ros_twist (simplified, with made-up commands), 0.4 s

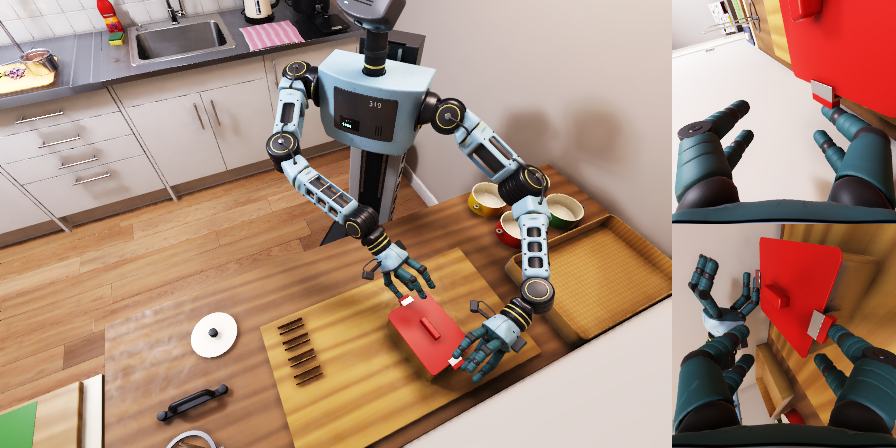R 505 306 949, 29 81 -52, -18 -48 -86, 79, tips 19 -43 131, 19 52 130, -19 43 131, -19 -43 131. L 637 460 954, 83 -43 -34, -16 40 -90, 73, tips 16 46 131, 19 -43 131, -19 -43 131, -19 43 131. Base. Camera 930 280 1706, -56 -26 -79, -41 91 -1

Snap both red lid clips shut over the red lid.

right_twist: {linear: {x: -0.021, y: -0.031, z: -0.002}, angular: {x: 0.00, y: 0.00, z: 0.00}}
right_gripper: {position: 0.062}
right_thumb: {thumb_x: 0.000, thumb_y: 0.000, thumb_z: 0.000}
right_index: {index_x: 0.000, index_y: -0.018, index_z: 0.000}
right_middle: {middle_x: 0.000, middle_y: 0.000, middle_z: 0.000}
right_ring: {ring_x: 0.000, ring_y: 0.000, ring_z: 0.000}
left_twist: {linear: {x: 0.021, y: 0.032, z: 0.000}, angular: {x: 0.00, y: 0.00, z: 0.00}}
left_gripper: {position: 0.067}
left_thumb: {thumb_x: 0.002, thumb_y: -0.006, thumb_z: 0.001}
left_index: {index_x: 0.000, index_y: 0.000, index_z: 0.000}
left_middle: {middle_x: 0.000, middle_y: 0.000, middle_z: 0.000}
left_ring: {ring_x: 0.000, ring_y: 0.000, ring_z: 0.000}
cmd_vel: {linear: {x: 0.000, y: 0.000}, angular: {z: 0.000}}
